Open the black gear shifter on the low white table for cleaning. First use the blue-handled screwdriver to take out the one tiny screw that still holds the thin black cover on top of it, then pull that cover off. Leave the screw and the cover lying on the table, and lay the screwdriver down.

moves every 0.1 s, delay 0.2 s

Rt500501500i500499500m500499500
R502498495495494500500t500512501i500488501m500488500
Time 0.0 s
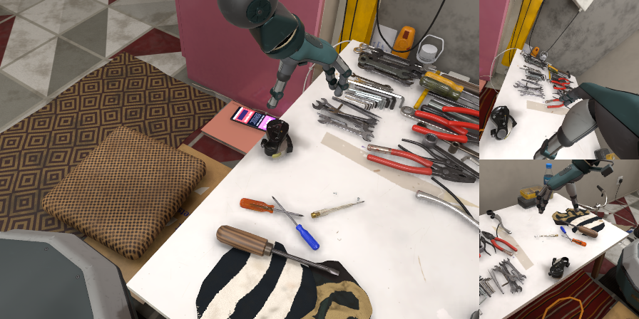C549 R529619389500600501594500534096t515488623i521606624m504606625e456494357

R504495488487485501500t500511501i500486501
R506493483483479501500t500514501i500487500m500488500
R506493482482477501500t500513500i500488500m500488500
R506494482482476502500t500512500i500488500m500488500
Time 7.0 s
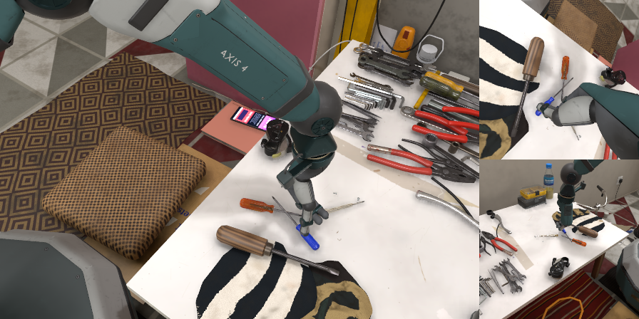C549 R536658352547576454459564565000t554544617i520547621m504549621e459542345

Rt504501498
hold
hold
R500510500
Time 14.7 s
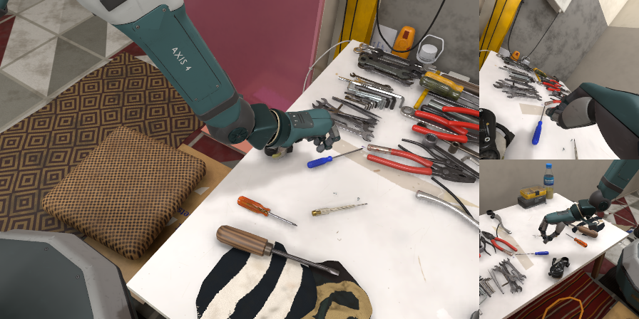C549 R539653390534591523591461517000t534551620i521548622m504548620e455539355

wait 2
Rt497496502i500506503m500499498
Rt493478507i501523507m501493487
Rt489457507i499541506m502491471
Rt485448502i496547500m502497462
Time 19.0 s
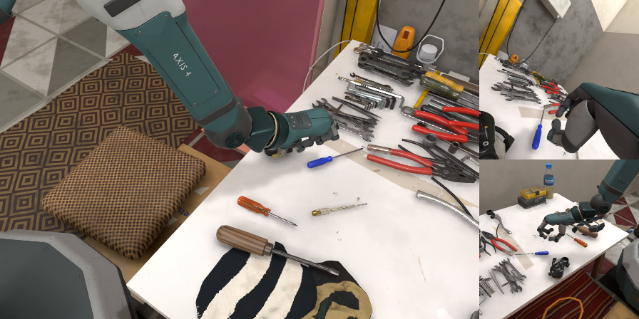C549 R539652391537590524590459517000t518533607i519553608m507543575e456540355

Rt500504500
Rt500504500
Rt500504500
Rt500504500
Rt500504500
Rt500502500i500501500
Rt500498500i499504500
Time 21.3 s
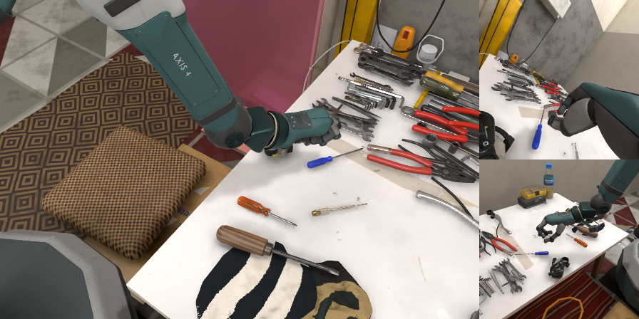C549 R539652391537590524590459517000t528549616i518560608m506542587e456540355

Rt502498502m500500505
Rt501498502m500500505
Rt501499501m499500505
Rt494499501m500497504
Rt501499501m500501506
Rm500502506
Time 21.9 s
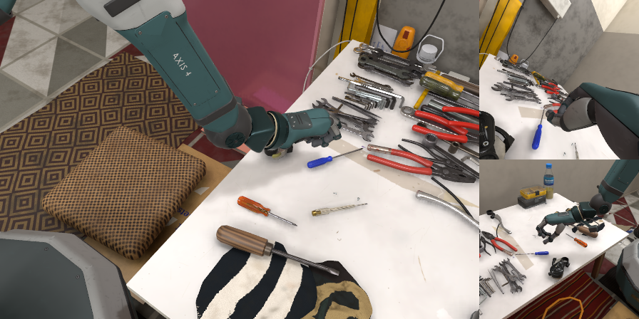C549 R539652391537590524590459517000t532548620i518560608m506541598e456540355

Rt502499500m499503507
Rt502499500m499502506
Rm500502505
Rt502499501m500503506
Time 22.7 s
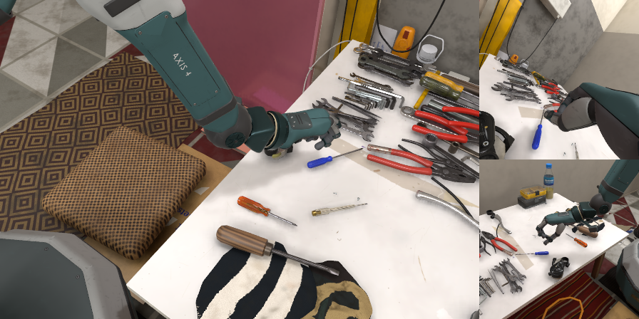C549 R539652391537590524590459517000t534545622i519560608m505544613e456540355

Rt505500499m500504505
Rt504500499m500504505
Rt498502500m499507506
Rt502502499m499507505
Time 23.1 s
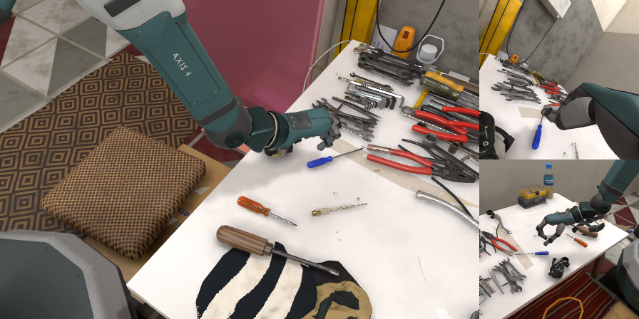C549 R539652391537590524590459517000t542545620i518560608m505548619e456540355

hold
hold
hold
hold
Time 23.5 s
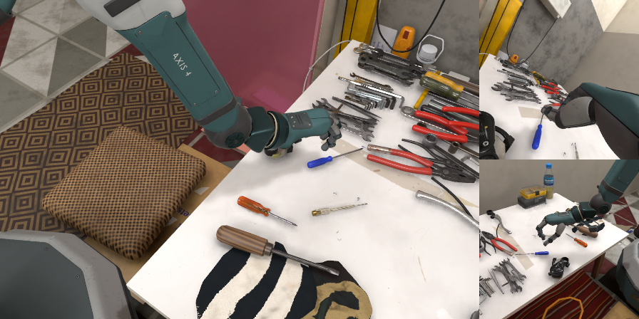C549 R539652391537590524590459517000t544547619i518560608m504555625e456540355

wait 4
R500508500500499494500
R500517500499497489500
R499522501498497486500
R500521501499497486500
R500521500499498486500
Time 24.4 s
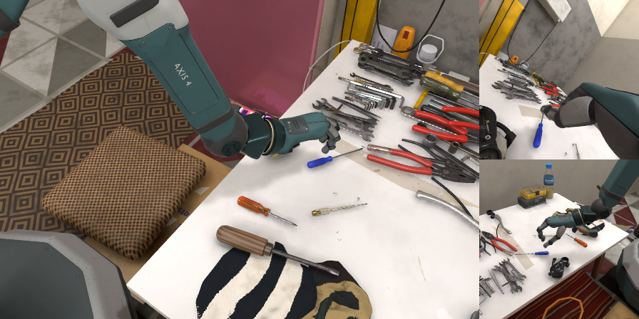C549 R540656391543587524586452519000t545547619i518560608m504555625e457545356

R499519500499498486500
R499512500499499491500
hold
hold
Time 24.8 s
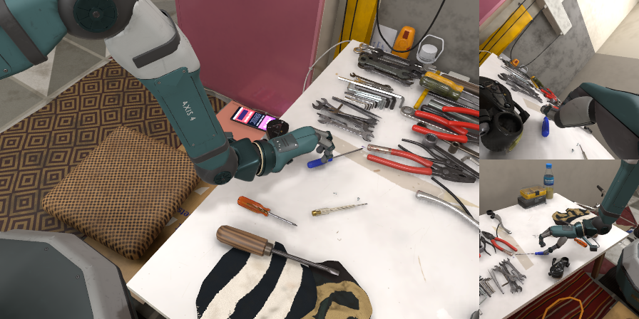C549 R540664391559577524574437523000t545547619i518560608m504555625e462558358

hold
R500504500
R500507500
R500509501
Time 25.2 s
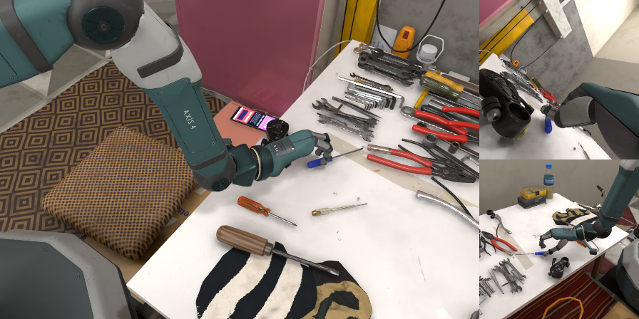C549 R540665391561576524572435524000t545547619i518560608m504555625e462560358

R500507501
R500506500
R500505500
R500504500
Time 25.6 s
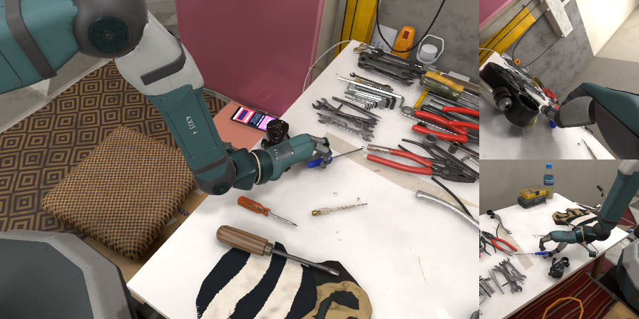C549 R540668391561576524572435524000t545547619i518560608m504555625e463563359

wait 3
R500500500
R500501500
hold
Rt500499500
Rt500498500
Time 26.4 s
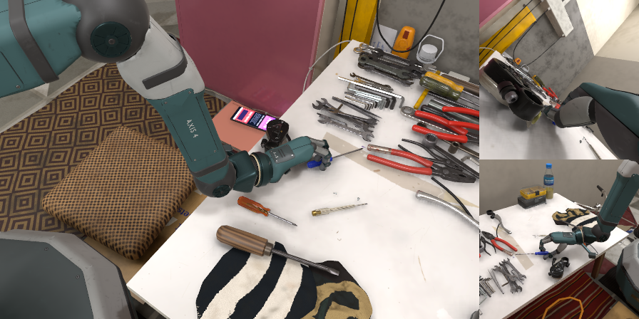C549 R540670391561576524572435524000t545547618i518560608m504555625e463565359

hold
Rm501501500
R500501500t501500500
R500502500t500502500m501502500
Rt500503499
Rm500501501
R500501500500500500500t501500500
Rt501498501
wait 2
R500500501t500498500
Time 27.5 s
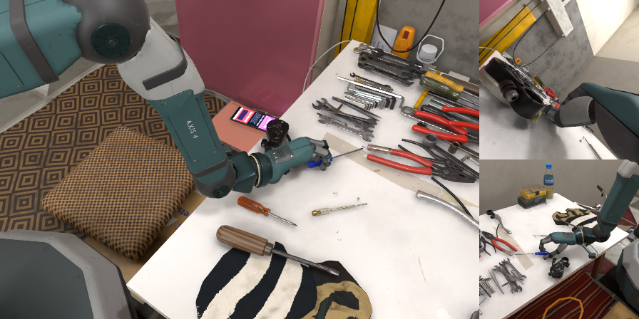C549 R540670391561576524572435524000t546548618i518560608m504557626e463565359

Rt501497501
Rt501496501
hold
Rt501496501
Rt495498502
Rt495499502
Rt495501501
Rt497502500
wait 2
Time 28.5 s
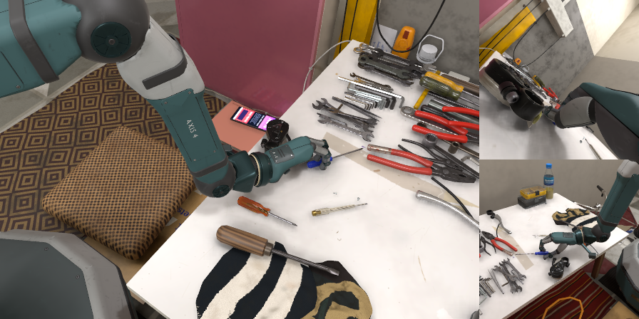C549 R540670391561576524572435523000t543548619i518560608m504556626e463565359

Rt499500500
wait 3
Rt495498502
hold
Rt495498501
Rt495497502
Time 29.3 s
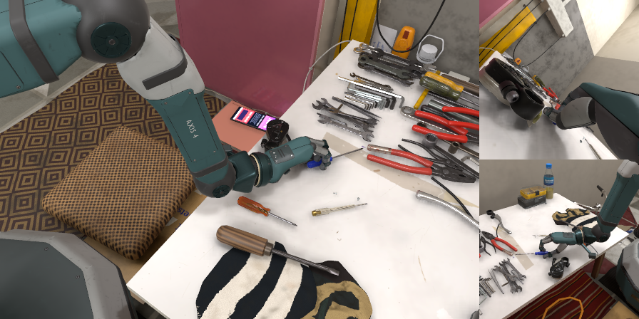C549 R540670391561576524572435524000t539549619i518560608m504557626e463565359

Rt495496502
Rt495496502
Rt495496502
Rt495496502
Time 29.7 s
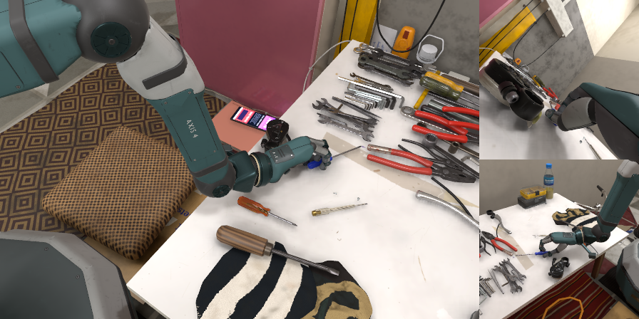C549 R540670391561576524572435524000t533548620i518560608m504557626e463565359

Rt495496502
Rt495496502
Rt495497501
Rt495497501
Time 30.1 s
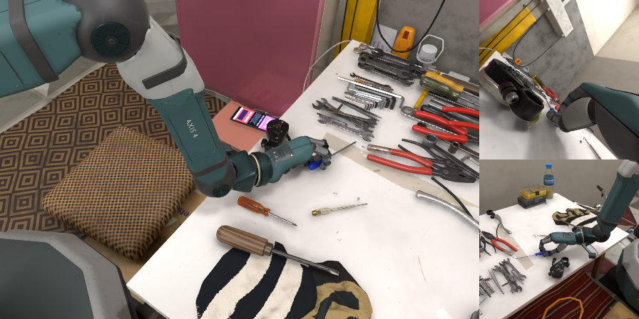C549 R540670391561576524572435524000t529548621i518560608m504557626e463565359

Rt495498501
Rt495500500
Rt495500501
hold
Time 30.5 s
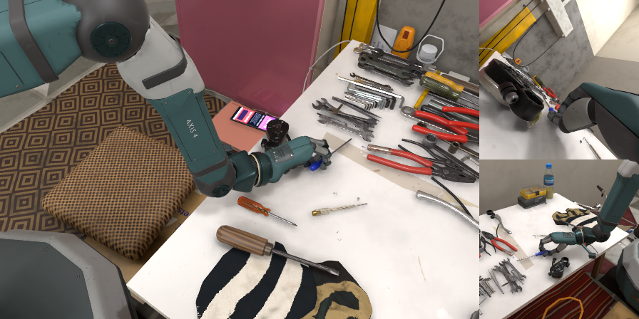C549 R540670391561576524572435524000t527548620i518560608m504558626e463565359

hold
Rm500498499
Rt497499500m500497499
hold
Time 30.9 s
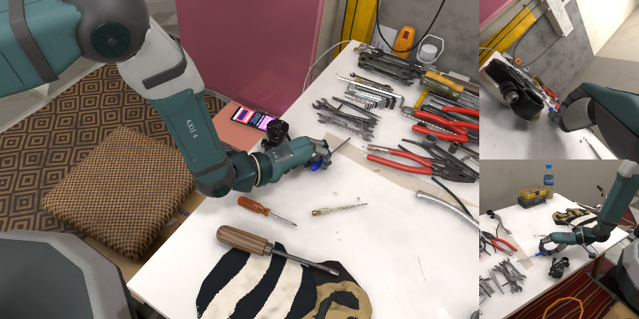C549 R540670391561576524572435524000t526549621i518560608m504559627e463565359

Rm501497499
hold
hold
hold
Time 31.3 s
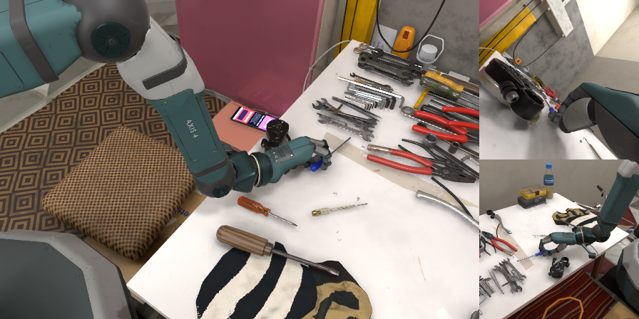C549 R540670391561576524572435524000t526549620i518560608m503558627e463565359

hold
hold
Rt497500501
hold
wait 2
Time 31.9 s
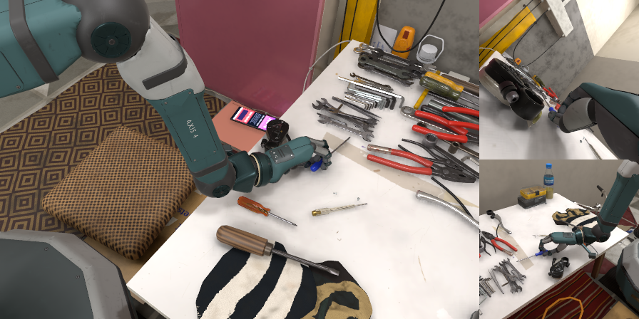C549 R540670391561576524572435524000t526549620i518560608m504558627e463565359

hold
hold
R501500500t498499501
hold
hold
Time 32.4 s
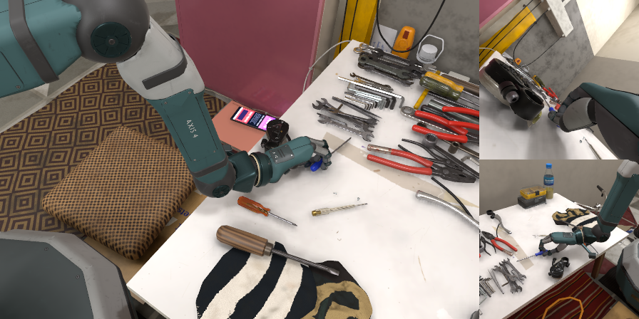C549 R540670391561576524572435524000t526549621i518560608m504558627e463565359

Rt497500500
hold
hold
Rt500493502
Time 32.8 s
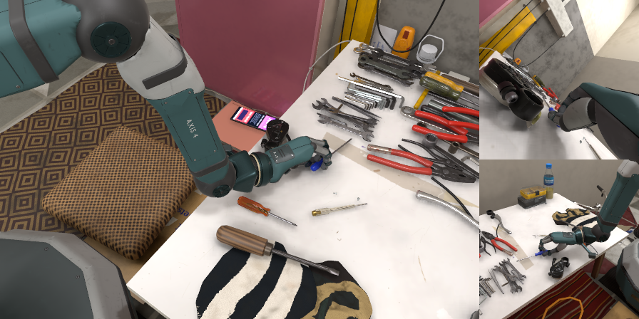C549 R540670391561576524572435524000t527549621i518560608m504558627e463565359

Rt499491503
hold
Rt500491503
Rm500499500
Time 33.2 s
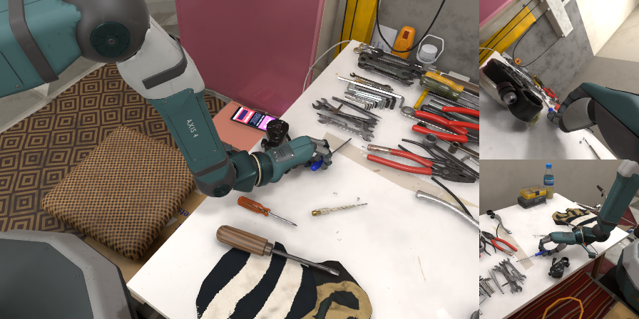C549 R541669391561575524572434523000t527547621i518560608m504558627e463565359

hold
hold
Rt500493502
Rm501500500
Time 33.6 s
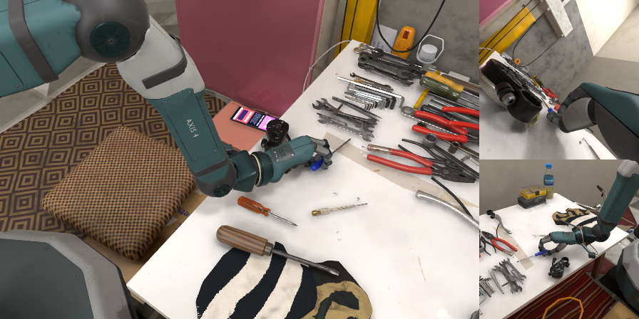C549 R541669391561575524572434523000t528547621i518560607m503558627e463565359

Rt500494502
Rt500495502
Rt500496502
Rt500497501m500495498
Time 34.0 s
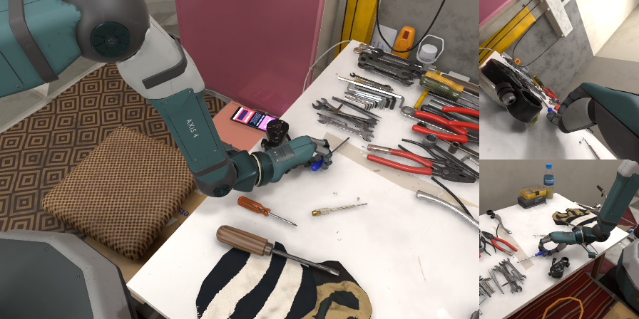C549 R541669391561575524572434523000t528547621i518560607m504558627e463565359

Rt500498501m500494497
hold
hold
Rt500498501
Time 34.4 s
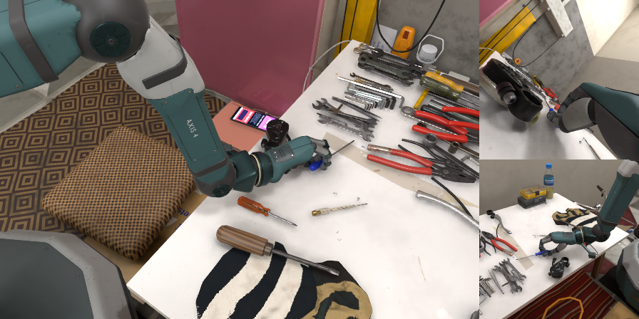C549 R540669391561575524572434523000t528547621i518559607m504556626e463565359

hold
hold
Rt500497502
Rt500496502
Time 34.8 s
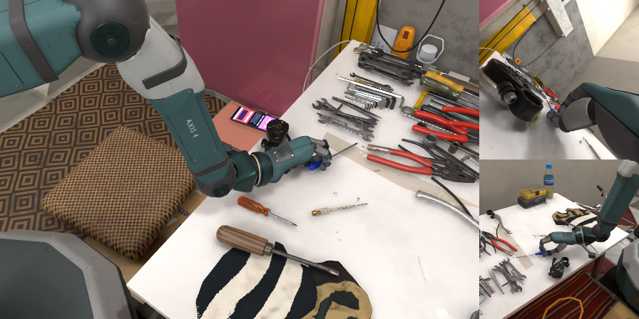C549 R540669391561576524572435523000t529548621i518559607m503555625e463565359

Rt500495502
Rt500492502
Rt500491503
hold
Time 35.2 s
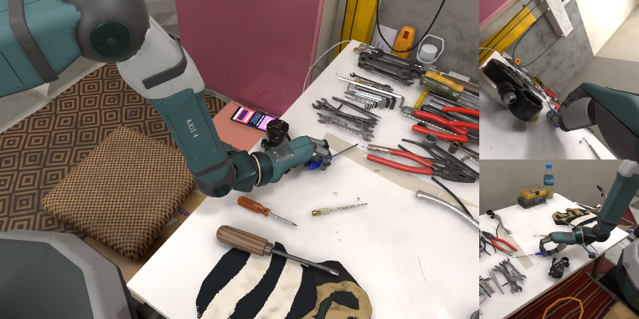C549 R540669391561575524572434523000t529548621i518559607m503555625e463565359

hold
Rt500492502
Rt500491502
R499501500
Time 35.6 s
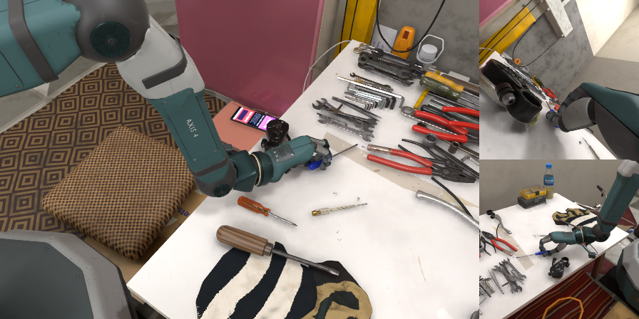C549 R541669391561575524572434523000t530547621i518559607m504554625e463564359

R499499500t500494502
Rt500497501
Rt501501500m501497499
Rt501504500m501497498
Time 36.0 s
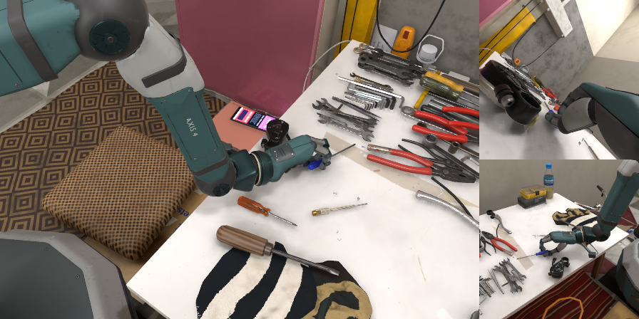C549 R540669391561575524572434523000t530544622i518559607m504553625e463564359

Rm500496498
Rt501504499m500496498
Rt500501500m501495497
Rt500498501
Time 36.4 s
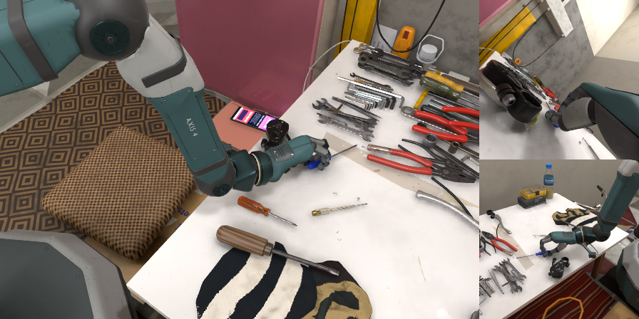C549 R540669391561576524572435524000t532547622i518559607m504551623e463564359

Rt500494502
Rt500494501m500498498
Rm500499499
Rm500500499
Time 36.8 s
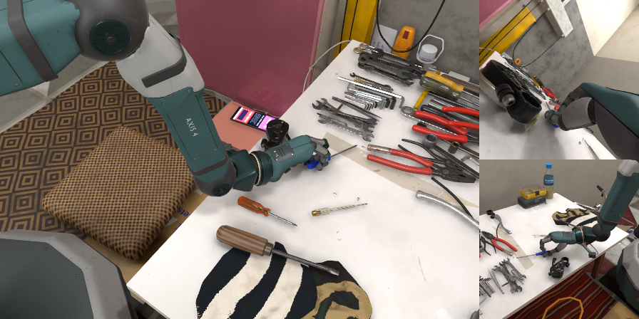C549 R540669391561576524572435524000t532546622i518559607m505549622e463564359

Rt501501500m500500499
Rm500501499
Rt501502500
Rm500500499
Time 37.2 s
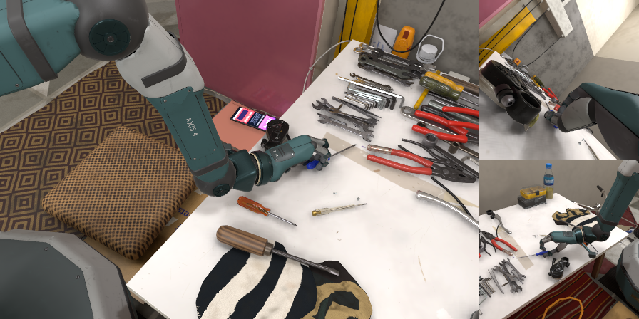C549 R540669391561576524572435524000t533545621i518560607m504548620e463564359

Rt500499501
Rt500496501
Rt500494501
R500501500502501500500t500496501m500500501
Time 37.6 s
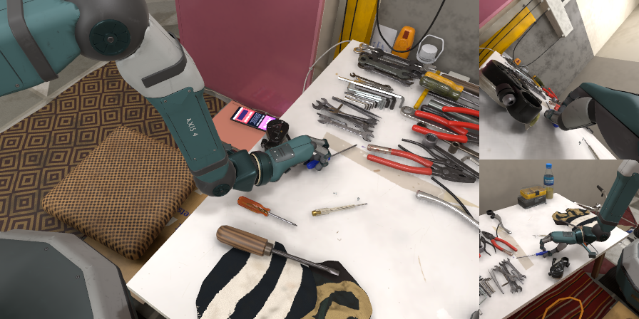C549 R540669391561576524572435524000t534546622i518560608m504548619e463564359

R500502499504501501500t500495501
R500503499503501502500
R500502500
R500501500501500500500t500497501
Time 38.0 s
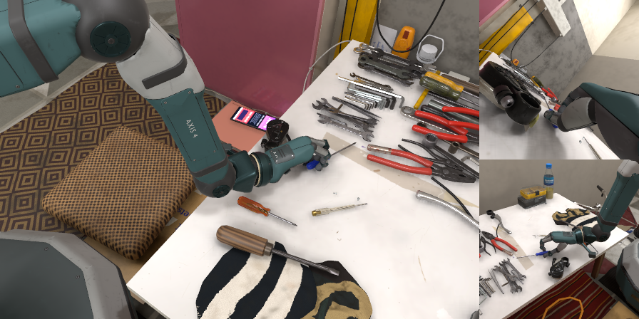C549 R540669391560575526573434520000t534545621i518560607m504548620e463564359

Rt500498501
R500501500500500500500t500500501
Rt496503500
Rt495503500m500499499
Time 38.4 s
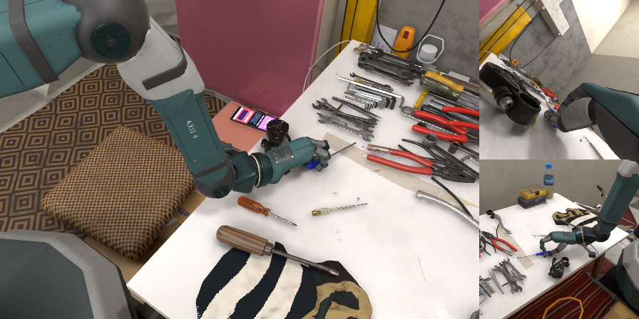C549 R540669391560575527573434519000t534545621i518560607m504548620e463565358

Rt494503500
Rt494501500
Rt494500501m501498499
Rt494498501
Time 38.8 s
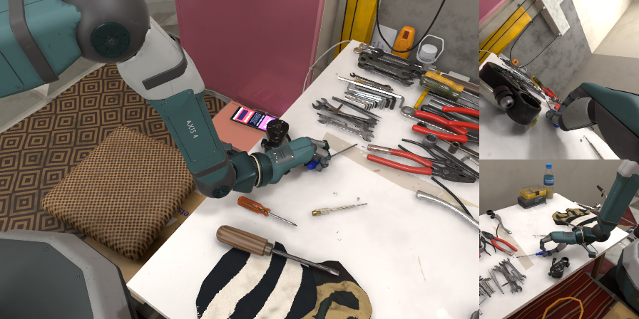C549 R540669391560575527573435520000t531548621i518560608m504549620e463565359

Rt494497501
hold
Rt495498501
hold
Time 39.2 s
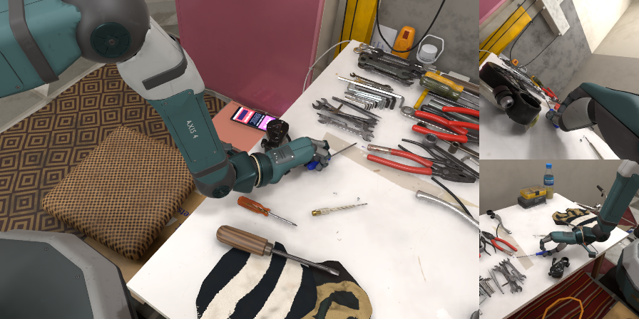C549 R540669391560575527573435520000t530547621i518560608m505549620e463565359

hold
R500483500505502506500
R500467500512504512500
R500464500521507515500
R499475501527510517500
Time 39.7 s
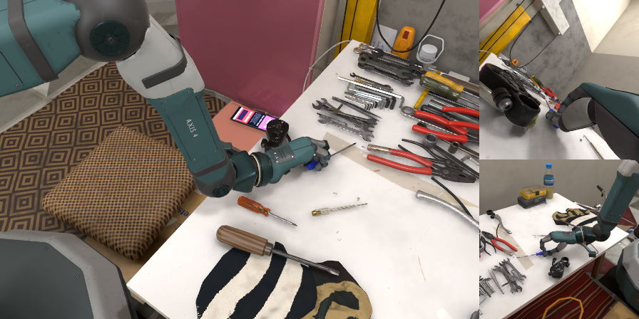C549 R540667391558576528575437517000t530545622i518560607m505548620e463562358

R498483502530511517500
R497488502531512516500
R497492502531512516500
R497495502531513516500
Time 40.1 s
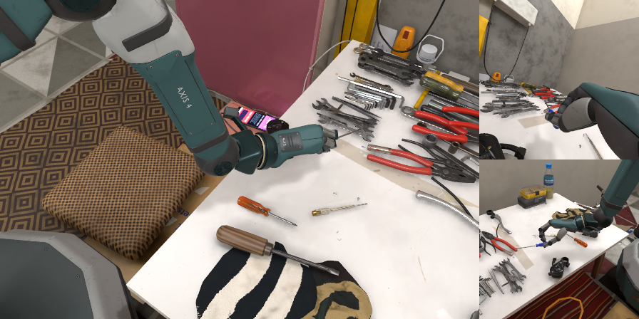C549 R539655392545574549588455487000t530544622i519560607m505548620e459549356

R497497502530513517500
R496499502529514518500
R496499503528514518500
R496500503528515519500
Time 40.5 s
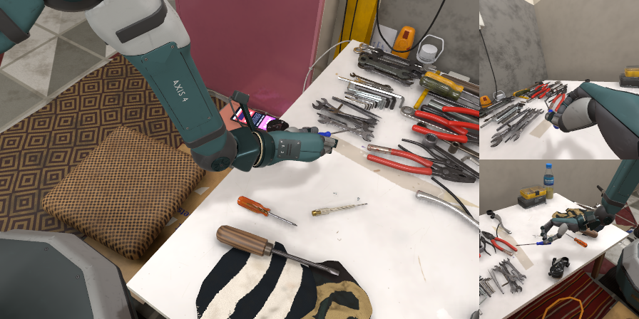C549 R538653394542559569590484460000t530544622i519560607m505548620e458547356

R496500503527516520500
R496500503526516520500
R496500503526517519500
R496500504526518518500
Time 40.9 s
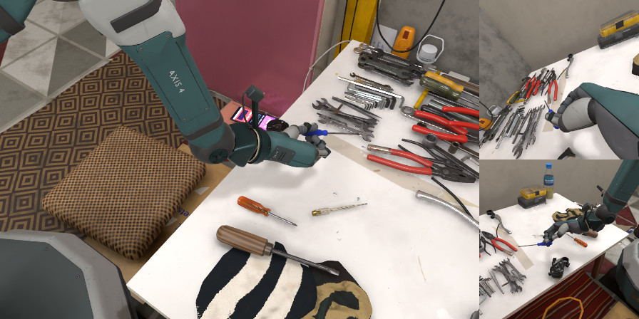C549 R536652396545536581575534443000t530544622i519560607m505548620e457544358

R497501503527519516500
R497502503527520515500
R497506502528520514500
R498508502526519512500
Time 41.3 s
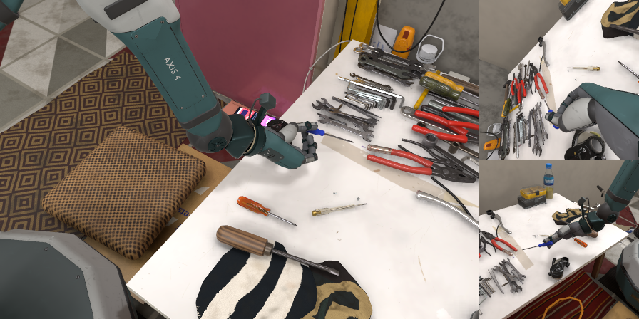C549 R535651398559518578547571448000t530544622i519560607m505548620e455542359

R499506501517512508500
hold
hold
hold
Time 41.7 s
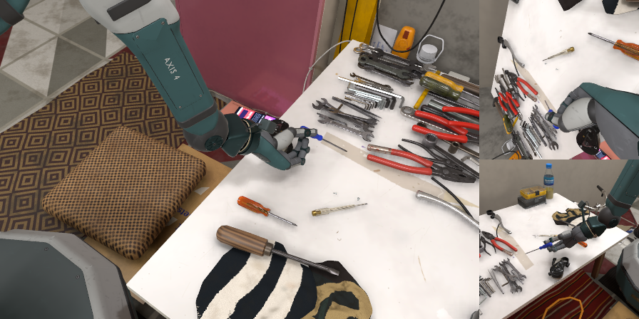C549 R535653398576504565523592468000t530544622i519560607m505548620e455544362

R500502500
R500504500
R500505500
R500504500
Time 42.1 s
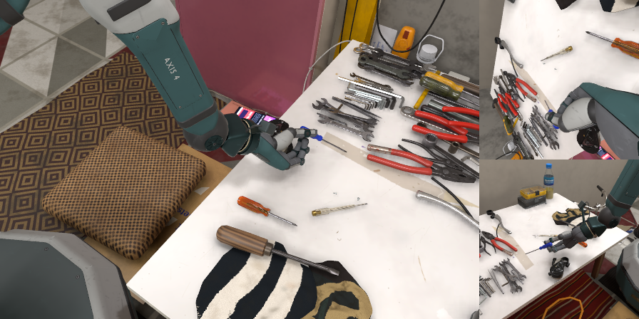C549 R535654398576504565522592469000t530544622i519560607m505548620e455544362

R500503500
hold
hold
hold
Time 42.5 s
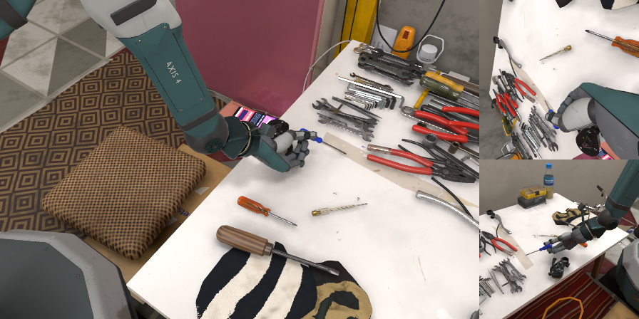C549 R535655398576504565522592469000t530544622i519560607m505548620e456546362

Rt504496501m500499500
Rt504494502m500499500
Rt503493502m500501500
Rt503496500
Rt503501499m500501500
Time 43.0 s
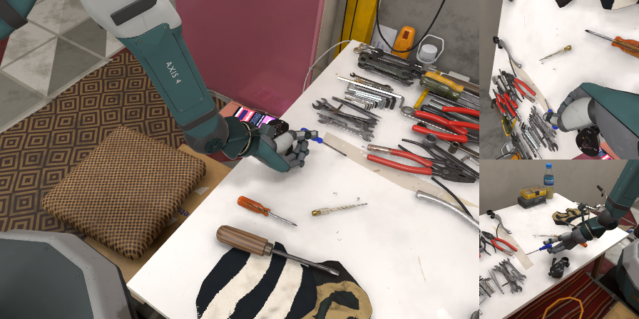C549 R535655398576504565522592469000t533540624i518559607m505548620e456546362

Rt502503499m500499500
Rm500499500
hold
hold
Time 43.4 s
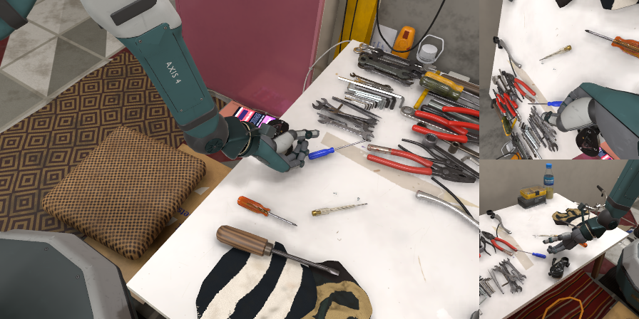C549 R535655398576504565522592469000t536540623i518560607m505548620e456546362

hold
hold
hold
R502497499489492493500
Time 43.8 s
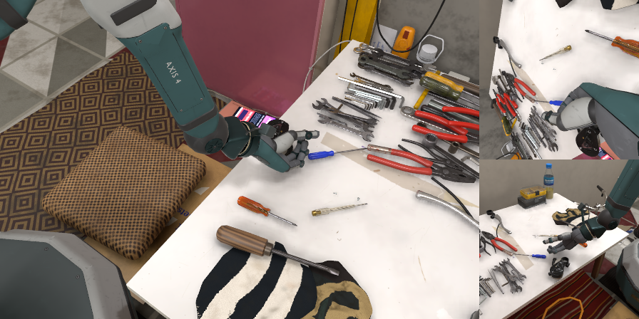C549 R535655398576504565522592469000t536541623i518560607m505548620e456546362

R505494498478484486500
R506494497472481482500
R506495498471481482500
R506496498471481482500
